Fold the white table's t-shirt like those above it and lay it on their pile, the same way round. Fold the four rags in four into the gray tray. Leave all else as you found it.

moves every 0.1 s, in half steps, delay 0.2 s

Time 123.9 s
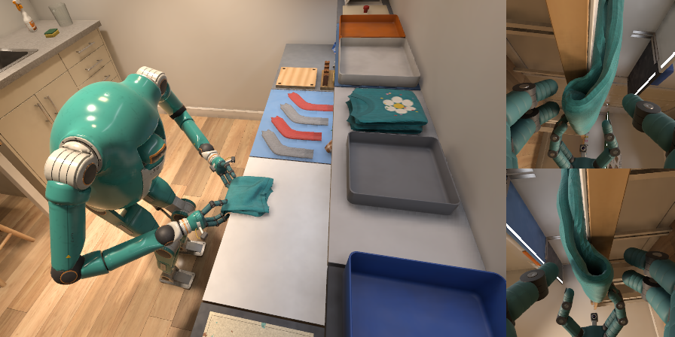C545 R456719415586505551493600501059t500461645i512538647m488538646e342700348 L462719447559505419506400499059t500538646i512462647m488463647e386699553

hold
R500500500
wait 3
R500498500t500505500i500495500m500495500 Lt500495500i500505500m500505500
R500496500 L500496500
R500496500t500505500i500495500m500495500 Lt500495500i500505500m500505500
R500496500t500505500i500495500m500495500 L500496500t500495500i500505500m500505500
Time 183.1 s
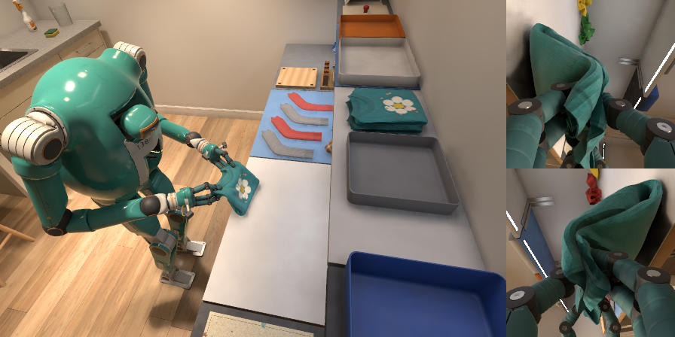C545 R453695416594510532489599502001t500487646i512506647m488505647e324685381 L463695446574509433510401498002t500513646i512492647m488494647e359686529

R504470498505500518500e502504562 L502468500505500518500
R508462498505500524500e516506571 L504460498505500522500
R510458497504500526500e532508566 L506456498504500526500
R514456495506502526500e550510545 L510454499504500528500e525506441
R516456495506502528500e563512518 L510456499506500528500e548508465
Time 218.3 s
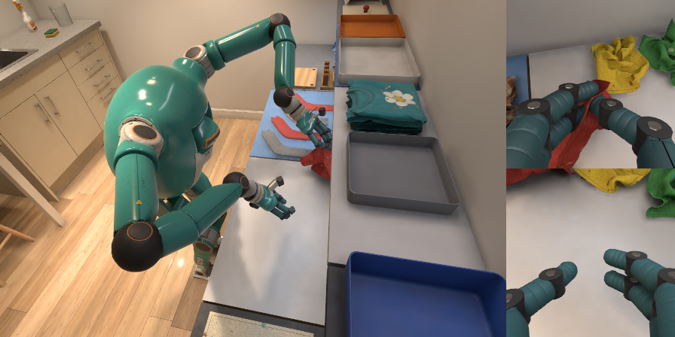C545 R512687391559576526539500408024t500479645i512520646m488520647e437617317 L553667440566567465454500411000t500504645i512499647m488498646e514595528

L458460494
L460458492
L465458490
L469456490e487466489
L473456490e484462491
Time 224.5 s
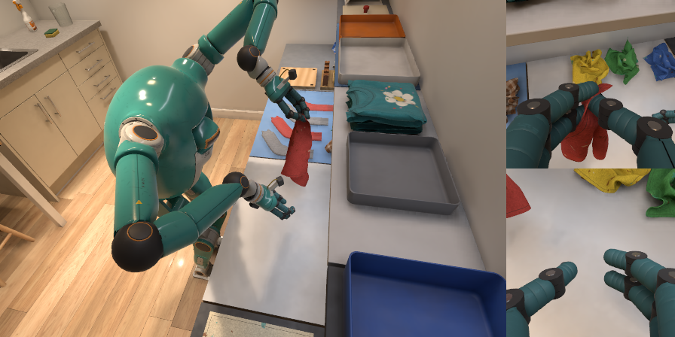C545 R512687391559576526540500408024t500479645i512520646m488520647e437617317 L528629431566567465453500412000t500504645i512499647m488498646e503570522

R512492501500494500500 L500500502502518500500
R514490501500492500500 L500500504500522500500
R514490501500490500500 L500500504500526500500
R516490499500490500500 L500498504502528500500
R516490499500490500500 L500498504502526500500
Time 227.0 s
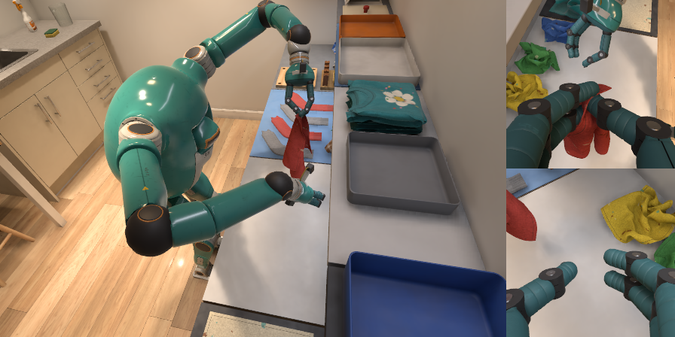C545 R531672391544574550575500434024t500479645i512520646m488520647e445609321 L526628434496571429400500505000t500502644i512500646m488497647e505590547

L500500500500506500500
hold
hold
hold
hold
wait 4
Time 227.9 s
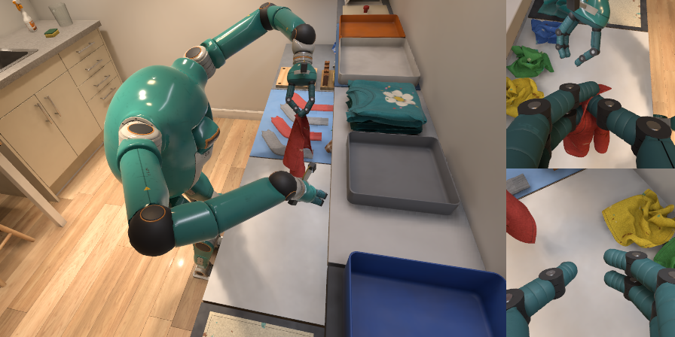C545 R532672391543574551577500436024t500479645i512520646m488520647e446610321 L526628434491571430401500512000t500502644i512500646m488497647e506592545

hold
R500502500 L500502500
R500504500e502496502 L500504500
R500504500e504490506 L502504500e496488498
R502502500e504484508 Le492478498
R500504500502500502500e503482512 L500502500e488474495
Re501482514 Le488476493
Re497478518 Le484472493
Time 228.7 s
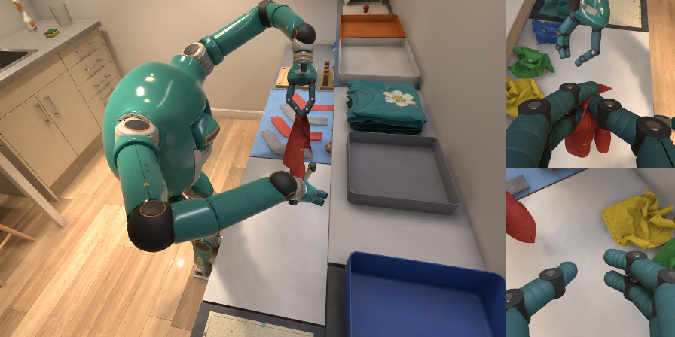C545 R532673391542575552577501436024t500479645i512520646m488520647e446607323 L526629434491571430401500512000t500502644i512500646m488497647e505588545

R498506500e497486518 L502506500e484480491
Re495488516 L500498500e484482491
R500500500498500500500e495492514 Le486486493
Re496496508 L500500500
L500500500
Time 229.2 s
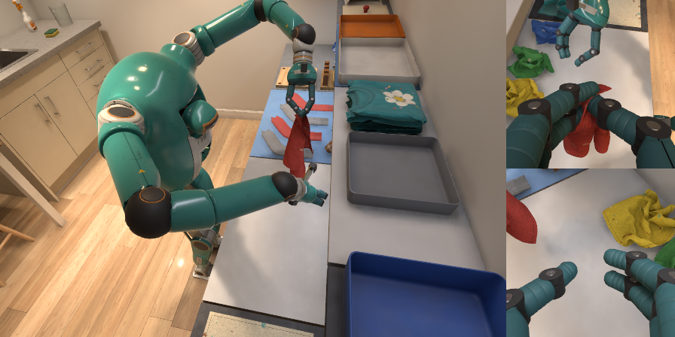C545 R532672391542574552577501436024t500479645i512520646m488520647e446603326 L526628434491571430401500512000t500502644i512500646m488497647e501583543

hold
hold
R500494500500500498500
hold
hold
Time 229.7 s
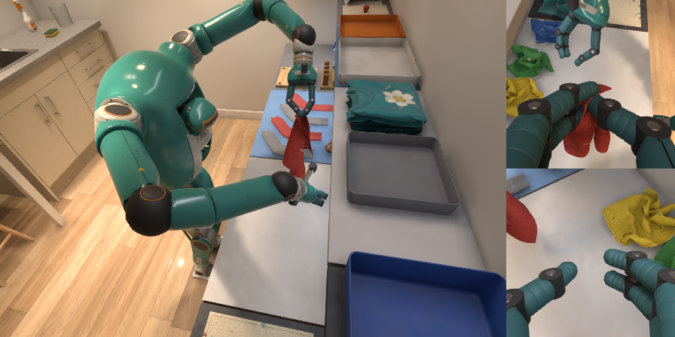C545 R533672391543575551577500436024t500479645i512520646m488520647e445603327 L526628434491571430401500512000t500502644i512500646m488497647e500582543

hold
R498498500 L500498500500496498500
R494498500500502500500 L500498500500490500500
R488496499500504500500 L500496500500484500500
R484496499500506500500 L500498500500480500500
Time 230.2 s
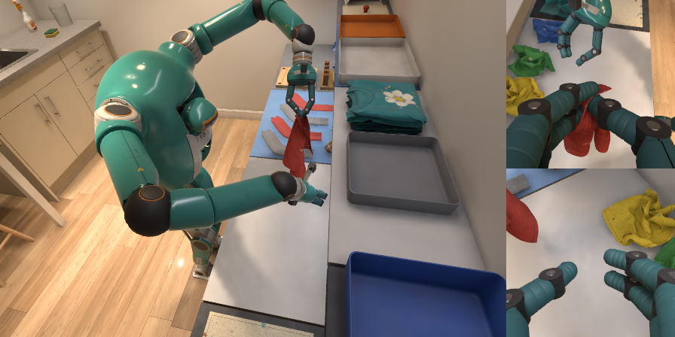C545 R532672391543574551577500436024t500479645i512520646m488520647e445603327 L526628434493571430400500510000t500502644i512500646m488497647e500582543

R484496499500508498500 L502498498500476500500
R484496499500508498500 L502498498502472500500
R482496501500508500500 L502498498502470500500
R480496501500508500500 L500498498502470500500
R482496501500508500500 L500498498500470500500
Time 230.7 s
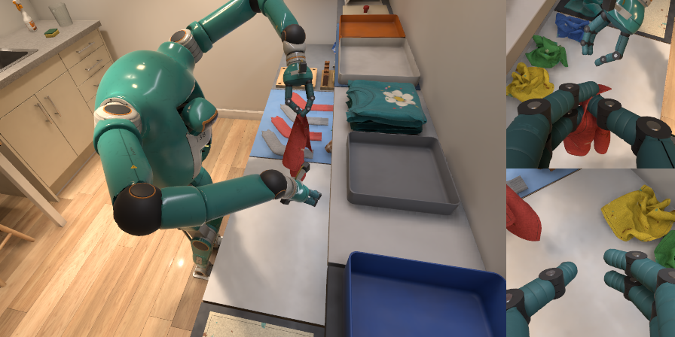C545 R528671391546574548572500431024t500479645i512520646m488520647e442599326 L527628434508571431401500488000t500503644i512499646m488498646e497575544

R482496501502508500500e490480497 L502498498500470500500
R482496501502508498500 L502498498500470502500
R482496501500508498500 L502498498502470502500e482450471
R482496503500508500500 L500500496502470500500
R484496503500508500500 L500498496502468500500
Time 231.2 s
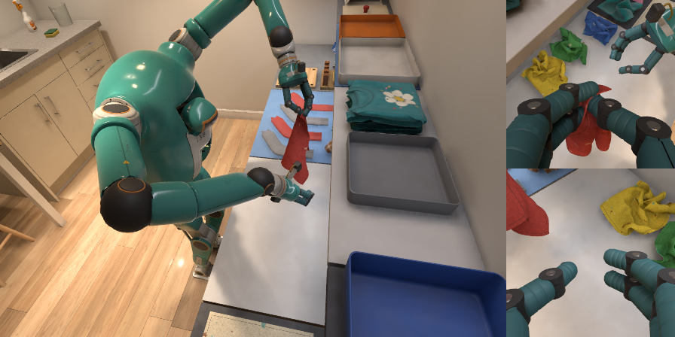C545 R523670391551573545567500426024t500479645i512520646m488520647e439595325 L528627433526572435408500462000t500503644i512499646m488499646e493563540

R484498503500508500500 L502500496502468502500
R484498503500510500500 L502498498500468502500
R484496503500510500500 L502498498500468500500
R484496501500508500500 L502496496500470500500
R484496503500508498500 L502498494500470500500
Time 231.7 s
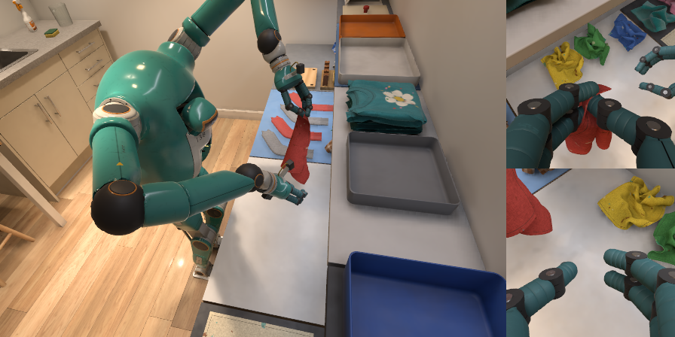C545 R519669392554573541560500420024t500479645i512520646m488520647e436594323 L529627433543573447422500437000t500503644i512499646m488499646e490555532

R484498503500508500500 L502500496500470500500e500488464
R486498503500508500500 L502500496500470500500
R486496503500508500500 L502500496502470500500
R486496503500508498500 L502498496502470500500
R486498505502508498500 L500500496500470502500
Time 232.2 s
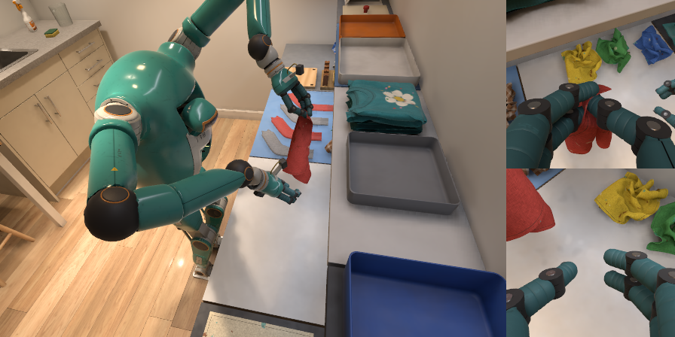C545 R514668393558573536554500416024t500479645i512520646m488520647e432596321 L530627432557573462444501417000t500503644i512499646m488500646e491552521

R486498505502508500500 L502500494500468502500
R488496505500508500500 L502500494500470500500e493488454
R488498505500508500500 L502500496500470500500
R486498507500508500500 L502500496500470500500
R487498509500508500500 L502498494500470500500
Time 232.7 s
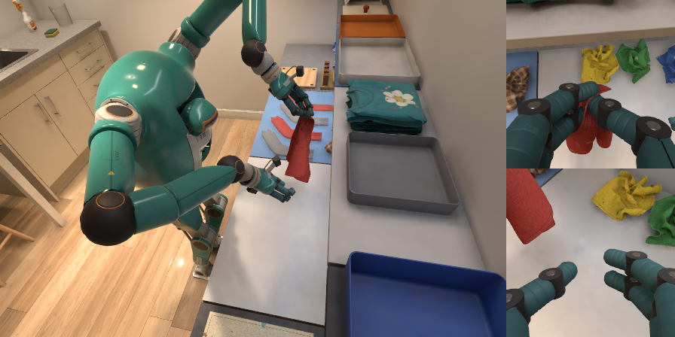C545 R511668394560573533548500412024t500479645i512520646m488520647e430598321 L531627431564573478467501406000t500503644i512499646m488500646e490550512

R489498509500508500500e506500502 L502500494500470502500
R489498511500506498500 L502500494500470502500
R489496513500506498500 L502500494500470500500
R487498513500508500500 L502502494500470500500
R489498513500508500500 L502500494500470500500
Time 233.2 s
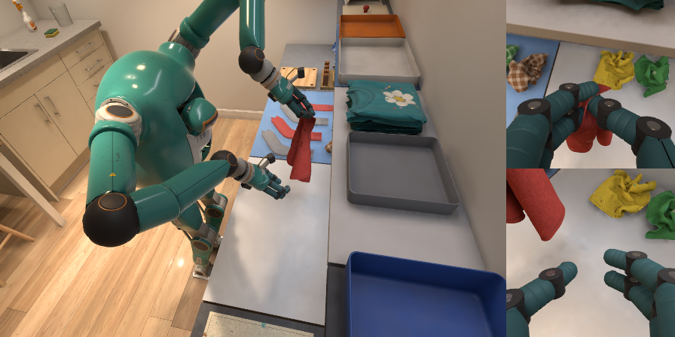C545 R508667396563572529542500409024t500479645i512520646m488520647e431599321 L532627430568574496494501400000t500502644i512499646m488500646e488550500

R491498516500508500500 L502500494500470500500
R491498516500508500500 L502500494500472500500
R491498518500508500500 L504500494500470500500
R491498518500508498500 L504500494500470500500
R491498520500506498500 L502500492500470502500
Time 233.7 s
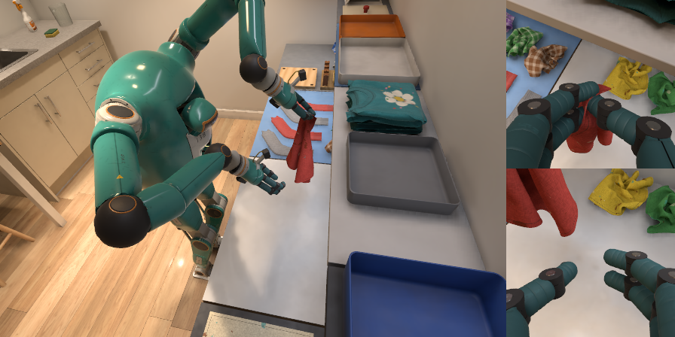C545 R505666400565572523534500406024t500479645i512520646m488520647e435603322 L532627429565574517524501403000t500502644i512499646m488500646e487553487

R493498520500506500500 L502500492500470502500e490514459
R493498522500506500500e516550509 L502500494500470500500
R493498522500506498500e502600508 L504500494500472498500
R494500528e493650520 L502502494500476500500
R497496518500504498500e476680539 L502498494498480500500
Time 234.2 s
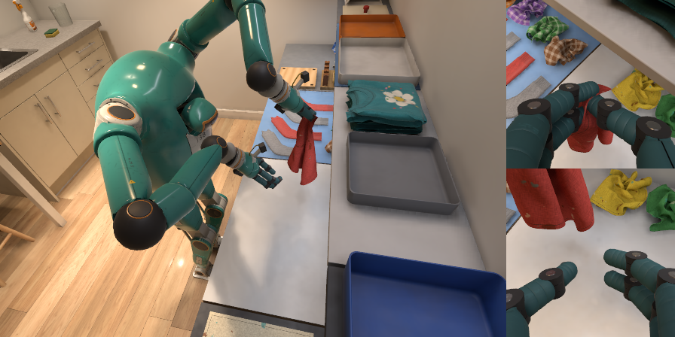C545 R502666406567571519528500404024t500479645i512520646m488520647e439615324 L533627428558574534550501413000t500502644i512499646m488500646e485557476

R494500502500508500500e463672550 L502498496498482500500
R494502496500508500500e469630552 L502502498500486500500
Re482576541 L502498498500492500500
R500502500500502500500 L500502500500496500500
L500500500
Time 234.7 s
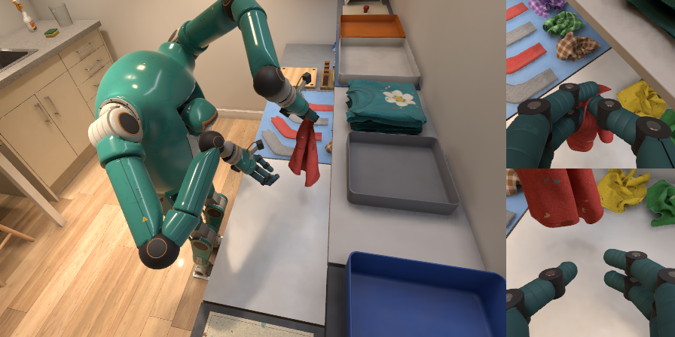C545 R501665408568571517524500403024t500479645i512520646m488520647e433649333 L533627427553574541561500421000t500502644i512499646m488500646e485560472

hold
hold
hold
hold
hold
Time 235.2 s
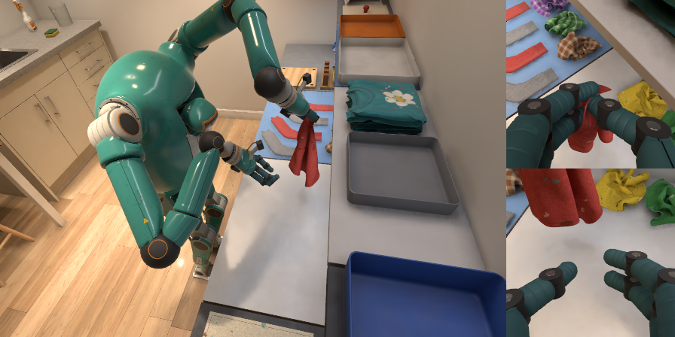C545 R501666408568571516523500403024t500479645i512520646m488520647e432653336 L533627427552574542562501421000t500502644i512499646m488500646e484561471

hold
hold
hold
hold
R500498508498504498500t500496500i500504500m500504500e498550540
R499498512498510500500t500494500i500506500m500506500e493596584
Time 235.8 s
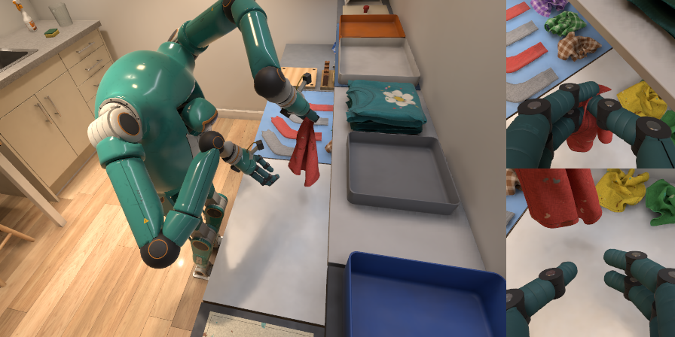C545 R501666408568571516523500403024t500479645i512520646m488520647e432653336 L533627427552574542562501421000t500502644i512499646m488500646e484561472

R497502516500516500500t500494500e491612616
R497502520500522500500e508572597
R497502526500526500500e555488521
R500496528500530500500m500501500e594420471
R501500524500532500500e601408478
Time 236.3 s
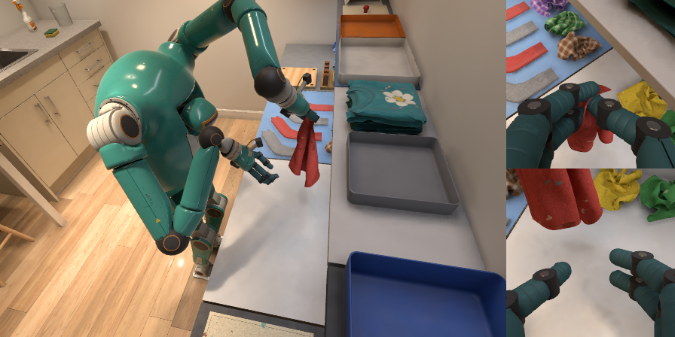C545 R501666412570571507510500401036t500473645i512526646m488526647e436669355 L533627427552574542562501421000t500502644i512499646m488500646e484561472

R503500526500530500500e592424507
R502502528502528500500e585428521
R502498530502526500500e597392520
R504498526502526500500e603360528
R507500522500530500500e592360545
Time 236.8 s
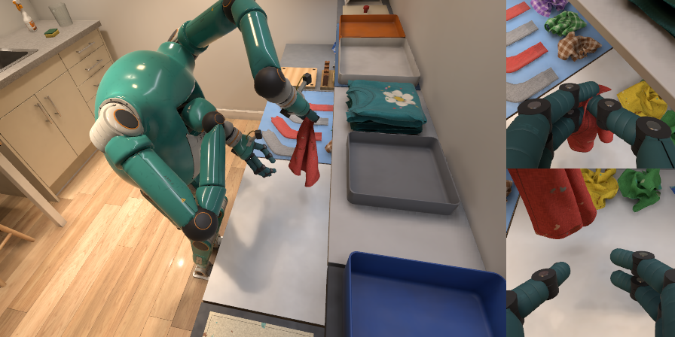C545 R501666418570571489486500401036t500472645i512526646m488526647e456651354 L533627427552574542562501421000t500502644i512499646m488500646e484561471

R506500526502532502500e572384564
R505496524502528500500e548416563
R501498516502516500500e526458540
Re509486515
R500502500500502502500
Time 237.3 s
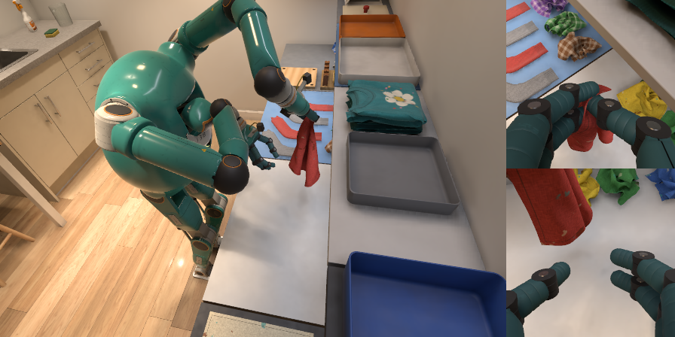C545 R502666424565570471460499408036t500472645i512526646m488526647e477620367 L533627427552574542562501421000t500502644i512499646m488500646e484561471

hold
hold
hold
hold
hold
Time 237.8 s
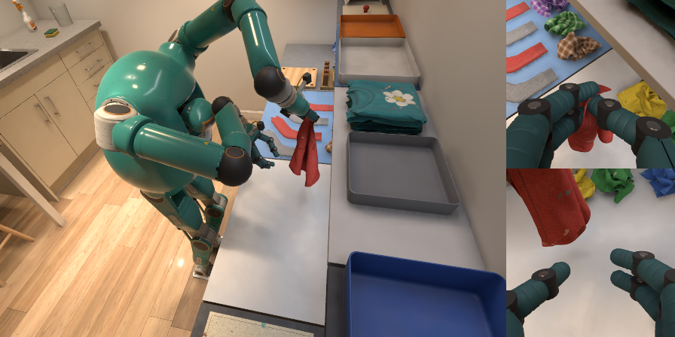C545 R502666425564571469457499410036t500472645i512526646m488526647e479618369 L533627427552574542562500421000t500502644i512499646m488500646e485561472

hold
hold
hold
hold
hold
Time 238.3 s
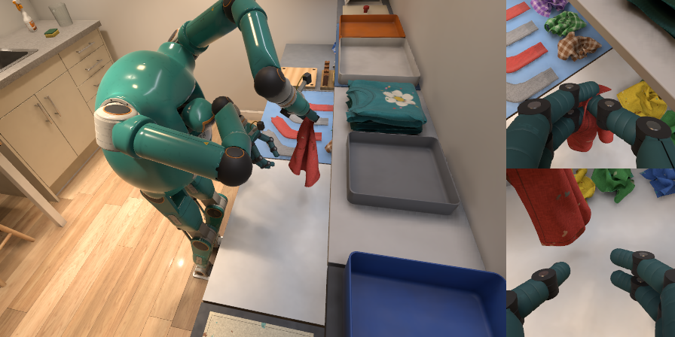C545 R502666425564571470458499409036t500472645i512526646m488526647e479618369 L533627427552574542562501421000t500502644i512499646m488500646e485561472

hold
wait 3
R502500504500504500500e504492508
R503500510500508500500e507484518
R507498516500512500500e512476533
R509500521502518500500e518474543
